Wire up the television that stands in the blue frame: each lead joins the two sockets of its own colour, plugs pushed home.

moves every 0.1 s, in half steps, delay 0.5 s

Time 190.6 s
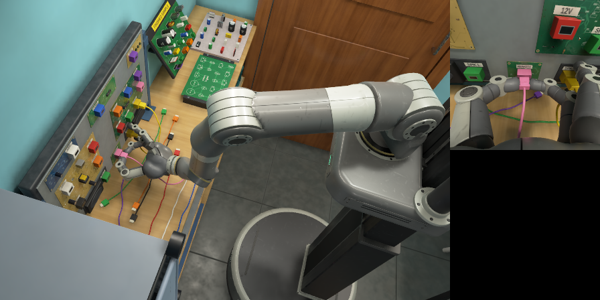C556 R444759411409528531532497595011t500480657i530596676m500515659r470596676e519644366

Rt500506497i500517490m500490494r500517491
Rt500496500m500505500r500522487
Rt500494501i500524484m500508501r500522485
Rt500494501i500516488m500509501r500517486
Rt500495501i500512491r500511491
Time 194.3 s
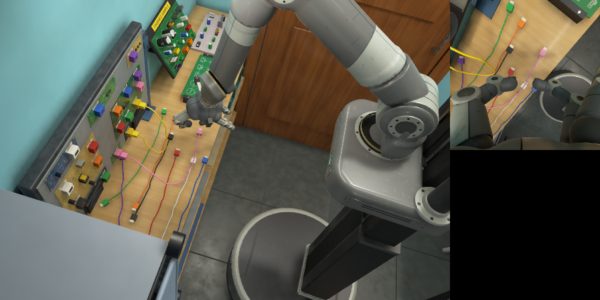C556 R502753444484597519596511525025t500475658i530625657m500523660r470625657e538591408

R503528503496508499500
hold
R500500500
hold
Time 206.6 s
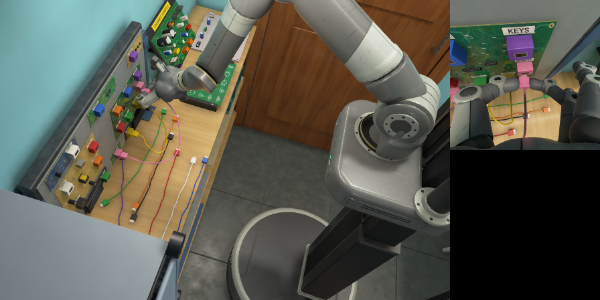C556 R459732458431565532542500591013t500479657i530595676m500516661r470595676e540595420

R498498501515498535500e493572539
R500498500512498532500
R506502498508498521500
R512504498
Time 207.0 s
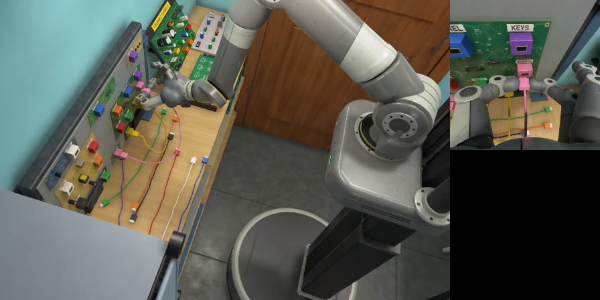C556 R459732458418544536540500592013t500479657i530594676m500516660r470595676e538604425

R509502497
hold
hold
hold
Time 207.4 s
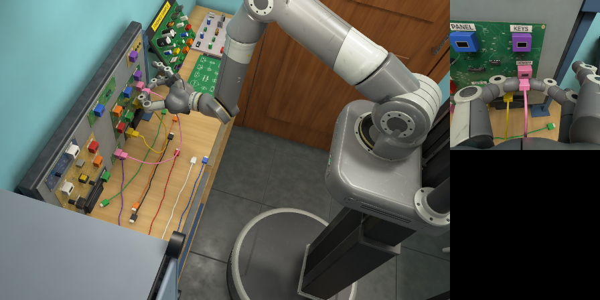C556 R458731458410523538539500592013t500479657i530594676m500516660r470595676e537618433

R508496499500498500500
R515492499500496500500t500509495i500506498m500484491r500505498
R511486502500492500500t500516491i500507497m500474483r500506497
R506484504500490500500t500521488i500504499m500468477r500503499
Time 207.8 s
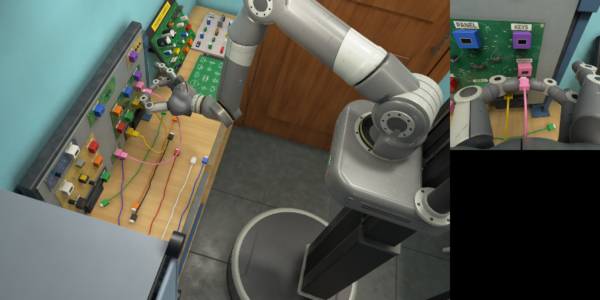C556 R460732458409519537538500592013t500479657i530594676m500516660r470595676e537621435

R503490503i500499501r500499501
Ri500496502m500468478r500496502
Rt500521487
Ri500497501m500468477r500497501
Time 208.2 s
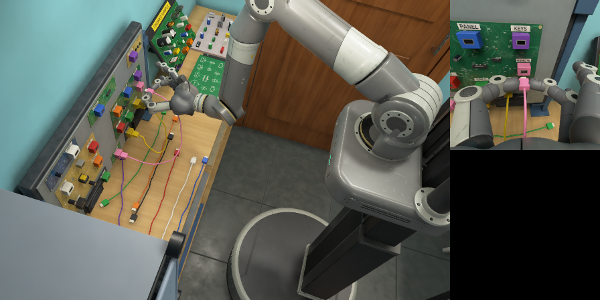C556 R462731457408519535536500593012t500480657i530597675m500515660r470597675e538620436

hold
hold
R496500499
R489500500501498502500
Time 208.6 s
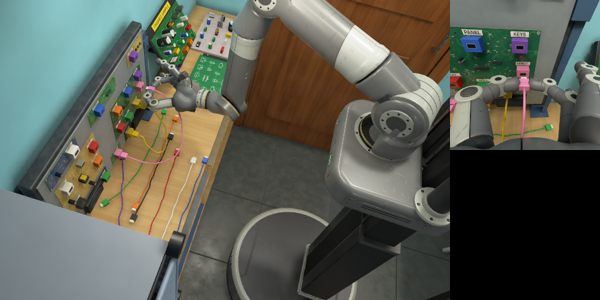C556 R462729458407519532533500594011t500480657i530597675m500515660r470597675e539618437

R490500502
R491500503
R491500503
R490500502
R490500502
R488500502e492500490
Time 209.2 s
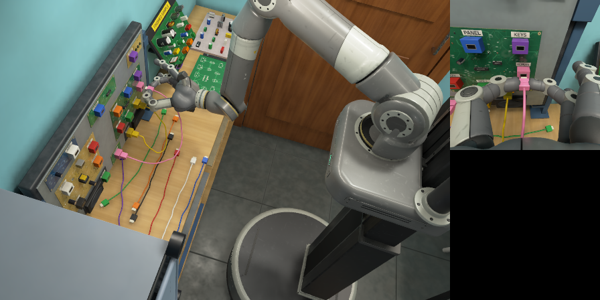C556 R461729458407518532532500595011t500480657i530595676m500515660r470595676e539618437

R486500503
R482500504
R481500505
R479500506
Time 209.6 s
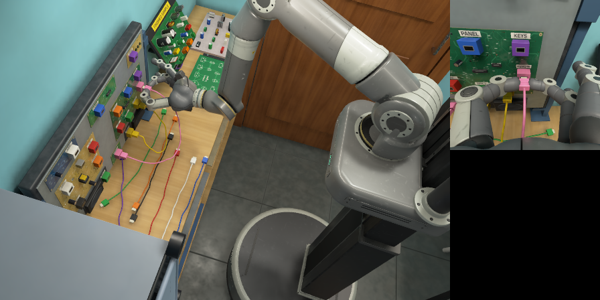C556 R459729459407518531532500595011t500480657i530595676m500515660r470595676e539619436

R475500507
R477500506
R473500508
R469500509
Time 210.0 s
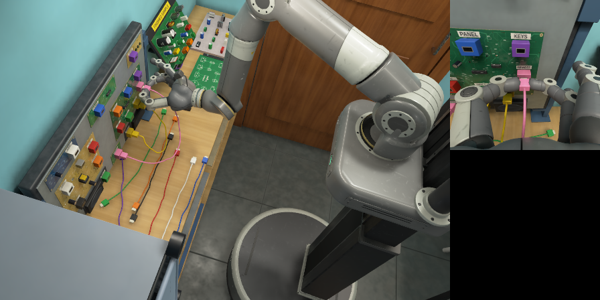C556 R458729459407518531532500595011t500481657i530595676m500515659r470595676e538619435

R466498510
R464498511t500520490
R464498511
R467498510
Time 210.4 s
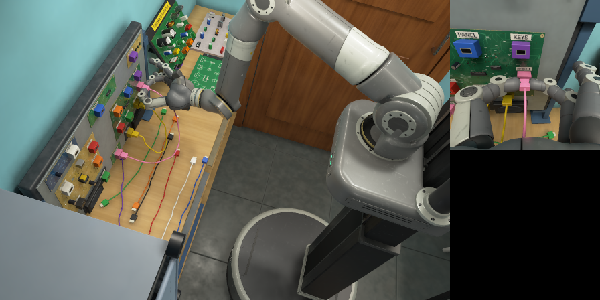C556 R457729459407518531532500595011t500481656i530595676m500515659r470595676e537619435

R483498506
R496498501
R500498500
hold
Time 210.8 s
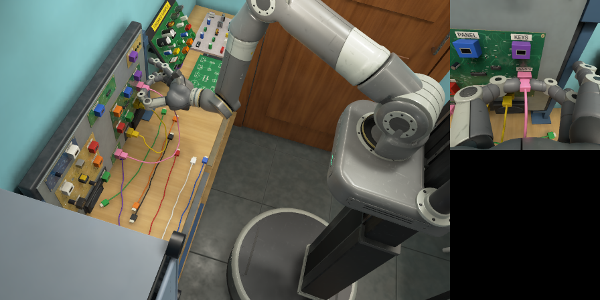C556 R457729459407518531531500595012t500481655i530595676m500516658r470595676e537619435

hold
hold
hold
R500500500
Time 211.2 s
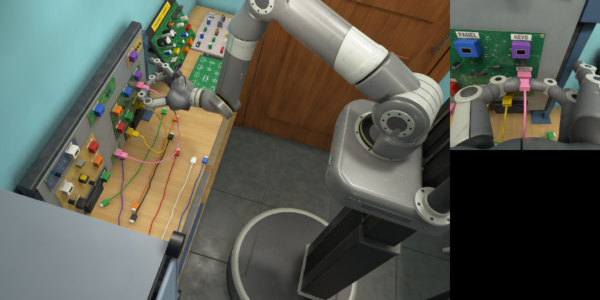C556 R457729459407518531531500595011t500481656i530595676m500515659r470595676e538619436

hold
hold
hold
Rt500515491m500475485
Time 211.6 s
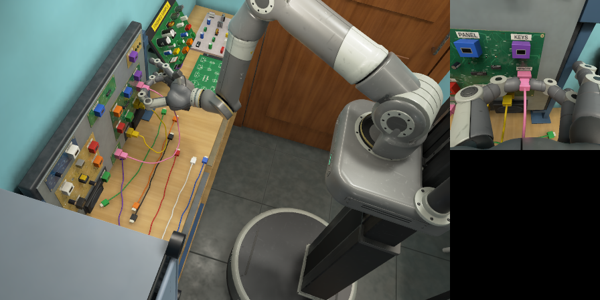C556 R457729459407518531532500595011t500481657i530595676m500515659r470595676e538619436

Rt500504498m500492497
Rt500499500m500500501
Rt500498500m500502500
Rt500497500m500503500
Rt500496500i500502499m500504499r500502499
Rt500494500i500515492m500506499r500515492
Rt500494501i500520489m500505500r500517491
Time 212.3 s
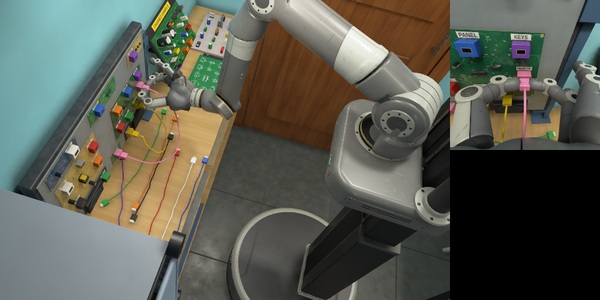C556 R458729459407518531532500595011t500481657i530595676m500515660r470595676e538619436

Ri500520488m500503500r500516490
Rt500500501i500516489r500515489
R502498499i500510492r500513490
R513490495499500498500i500506494r500509494
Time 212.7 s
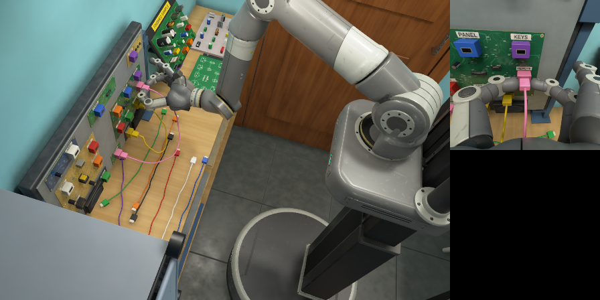C556 R458729459407518531532500595018t500478657i530595676m500519660r470595676e538619436

R526480490500498494500i500504496r500505496
R541476479498494484500t500501500i500505496r500502498
R551480464497490474500i500503497
R556490443499486462500i500504496r500502499
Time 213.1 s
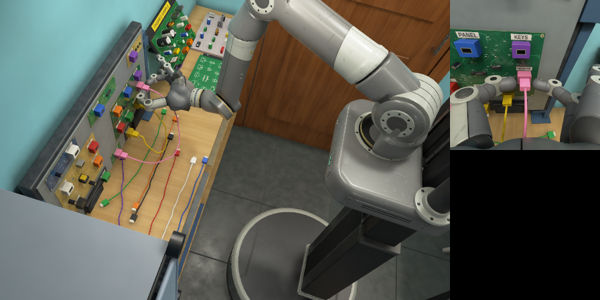C556 R457729459407518531532500595027t500473658i530620661m500523660r470616663e538619436

R561504427501480451500e508404416
R559516412506476447500e504416405
R554526404509474448500e502434406
R546534398511472449500e497450405
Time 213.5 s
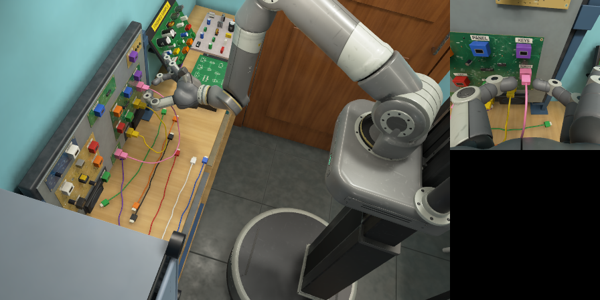C556 R463726456408524529530499595026t500474658i530621660m500523660r470623658e540611434

R538538395514470450500e495464404
R530540391515468454500e490478403
R522542390515466458500e486492405
R513546391513464461500e484504410
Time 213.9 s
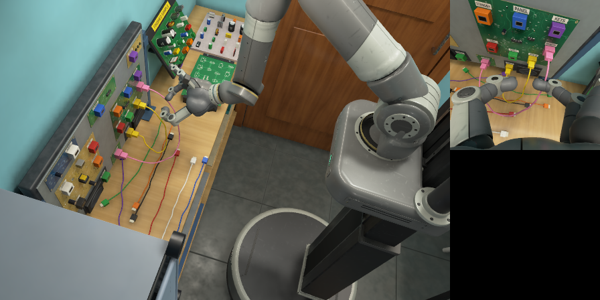C556 R478727438420557516512488599025t500475658i530625657m500523660r470625657e542592419

R504546390513462465500
R498546390512462468500
R490546391511460471500
R482546394510456475500
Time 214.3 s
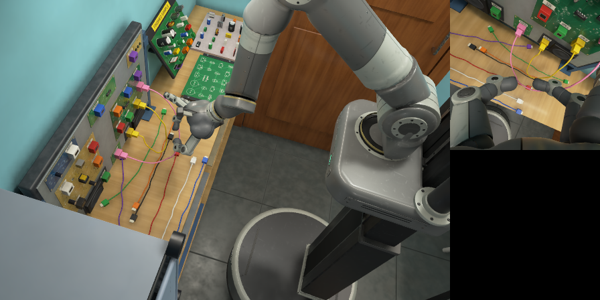C556 R486736414441580507483479596025t500475658i530625656m500523660r470625657e540584398

R475546396507454478500
R467548397505452479500
R460548402504450482500
R453546406503448484500
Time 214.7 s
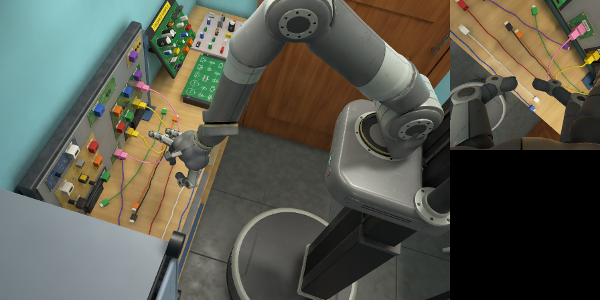C556 R487746393459591502454478586025t500475658i530625656m500523660r470625657e537587380

R447546413502446487500
R442546423502446489500
R439544437505448492500e468600516
R440544452507454495500e476594498
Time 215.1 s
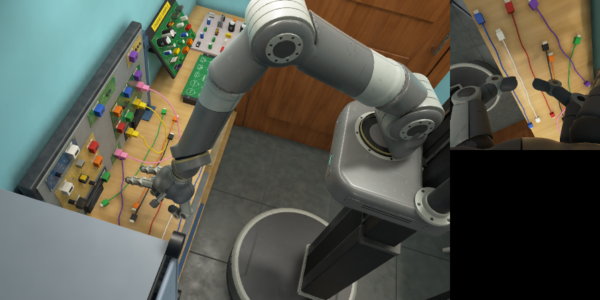C556 R482757369477597497424484563025t500475658i530625656m500523660r470625657e531596375

R445542467506460498500
R457534482504472499500
R469524496503484501500
R484512502501492502500
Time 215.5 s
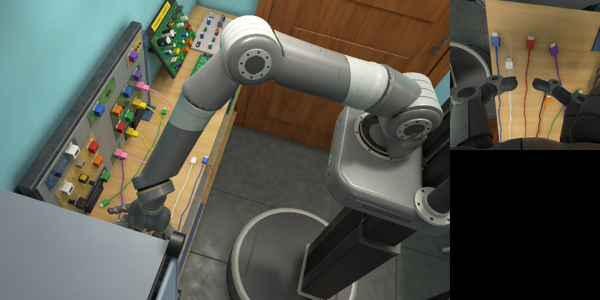C556 R469769347492599493402493520025t500475658i530625656m500523660r470625657e522614381

hold
R500500500
hold
R498502501
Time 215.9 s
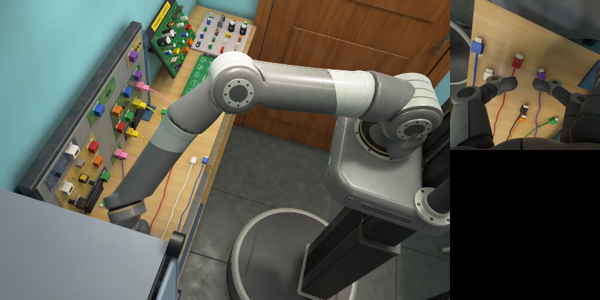C556 R459776341496600496400496495025t500475658i530625656m500523660r470625657e518634379

R487506505501500502500
R477514508
R472520510
R471522508500498500500
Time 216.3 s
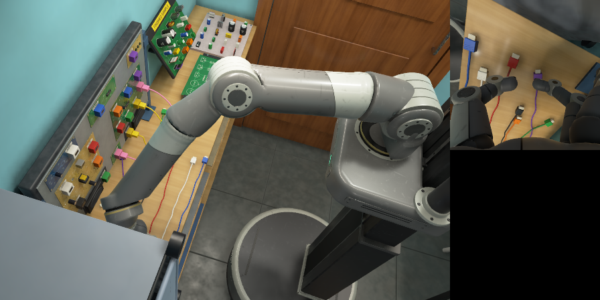C556 R457778341496600496400495491025t500475658i530625656m500523660r470625657e518637379

R477522506
R487522505
R492520503
R496514501
